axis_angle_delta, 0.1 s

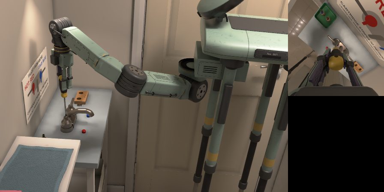R 762 85 235, 0 0 -100, 77 -63 0, 31. Camera 331 1394 954, 6 -87 -49, -99 -10 6

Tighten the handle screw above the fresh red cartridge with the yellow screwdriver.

position: 0.0 -0.1 -0.3; rotation: -0.01 -0.01 -1.00 29.5; gripper: 2.1
